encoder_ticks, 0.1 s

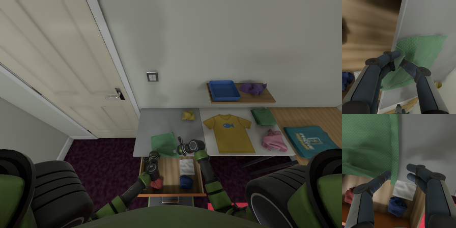R joints -15 -18 108 40 -77 70, 392 -67 887, 37 9 -92, 37 -93 5, 33, tips 0 -26 146, 12 24 147, -12 25 147. L joints -42 -28 101 -67 -45 -87, 357 109 837, 38 -4 -93, 91 18 36, 0, tips 0 0 144, 12 -5 147, -12 -4 147. Torso joints 762. Base. Head 0 55. Camera 103 0 1758, 57 0 -82, 0 -100 0
1879,1845,3272,2508,1170,2843,33,0,-26,146,12,24,147,-12,25,147,1570,1728,3195,1286,1540,1062,0,0,0,144,12,-5,147,-12,-4,147,762,0,0,2048,2047,2673

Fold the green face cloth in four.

1824,1984,3151,2462,1134,3005,33,0,-25,146,12,25,147,-12,25,147,1571,1728,3195,1287,1542,1061,0,0,-28,124,12,21,132,-12,20,133,762,0,0,2048,2047,2673
